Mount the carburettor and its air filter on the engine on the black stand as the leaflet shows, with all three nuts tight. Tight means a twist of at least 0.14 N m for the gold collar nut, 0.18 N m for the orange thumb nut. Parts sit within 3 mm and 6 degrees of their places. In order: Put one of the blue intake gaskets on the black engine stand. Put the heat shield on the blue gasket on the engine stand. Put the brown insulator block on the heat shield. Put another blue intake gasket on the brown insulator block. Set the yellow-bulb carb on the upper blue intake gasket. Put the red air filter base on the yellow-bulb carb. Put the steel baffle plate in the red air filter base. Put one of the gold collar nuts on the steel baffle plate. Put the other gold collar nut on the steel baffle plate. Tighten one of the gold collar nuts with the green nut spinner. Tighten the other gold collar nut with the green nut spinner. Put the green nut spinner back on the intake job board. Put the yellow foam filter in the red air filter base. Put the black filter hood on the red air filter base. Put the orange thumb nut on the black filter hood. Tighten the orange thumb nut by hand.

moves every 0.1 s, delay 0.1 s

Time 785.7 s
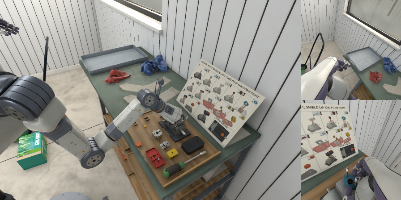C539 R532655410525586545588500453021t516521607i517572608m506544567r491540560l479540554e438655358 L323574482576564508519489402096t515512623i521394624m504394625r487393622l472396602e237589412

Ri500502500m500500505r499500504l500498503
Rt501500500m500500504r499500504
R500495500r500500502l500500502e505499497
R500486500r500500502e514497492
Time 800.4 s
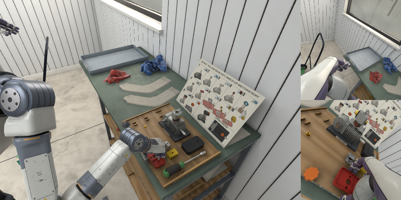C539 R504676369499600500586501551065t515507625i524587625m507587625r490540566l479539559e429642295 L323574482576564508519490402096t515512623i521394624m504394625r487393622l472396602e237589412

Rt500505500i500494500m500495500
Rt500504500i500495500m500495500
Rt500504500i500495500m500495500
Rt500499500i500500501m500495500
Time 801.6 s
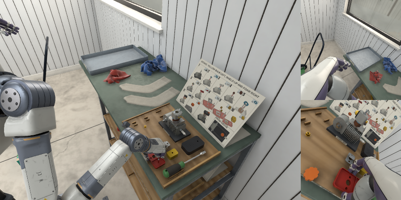C539 R504676369499600500586501551049t515514624i524578625m507579625r490540561l479540555e429642295 L323574482576564508519489402096t515512623i521394624m504394625r487393622l472396602e237589412

hold
Rt501515498m499493499r500501497l500500498
R500496500
R500489500
R501478500r500501499l500501499
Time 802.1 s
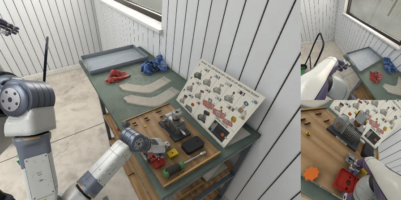C539 R504675369499600500586501551049t515514624i524578625m506579625r490541558l479541552e430642295 L323574482576564508519490402096t515512623i521394624m504394625r487393622l472396602e237589412

R501466500
R500455501
R500447501r499501499l500500499
R503446505
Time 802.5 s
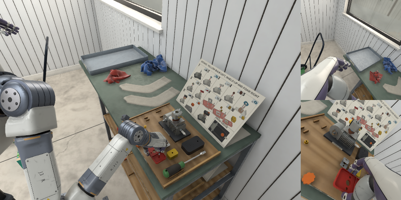C539 R504663369500600500586500551049t515514624i524578625m506579625r490542557l478542552e435641295 L323574482576564508519490402096t515512623i521394624m504394625r487393622l472396602e237589412

R509448512
R516456524
R523469535
R528481543
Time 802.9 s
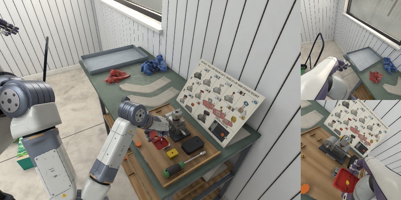C539 R507643373500600500586500551049t515514624i524578625m506579625r490542556l478541551e451638299 L323574482576564508519490402096t515512623i521394624m504394625r487393622l472396602e237589412

R531489545
R531492546
R531493546e540481533
R530493546
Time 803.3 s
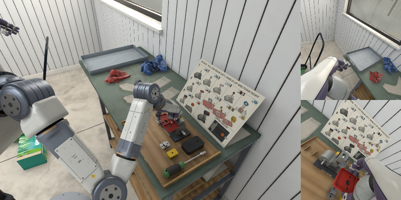C539 R518638390499600499586501552049t515514624i524578625m506579625r490542556l478541551e471633313 L323574482576564508519489402096t515512623i521394624m504394625r487393622l472396602e237589412

R529494543
R524497536
R516503524
R508507512
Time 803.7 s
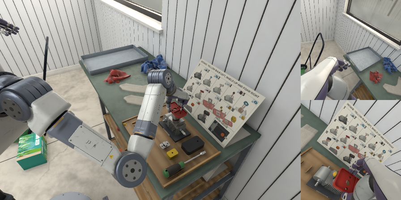C539 R530635407499600499586501551049t515514624i524578625m506579625r490542556l478541551e484625325 L323574482576564508519489402096t515512623i521394624m504394625r487393622l472396602e237589413

R503506505
R501503502
hold
hold
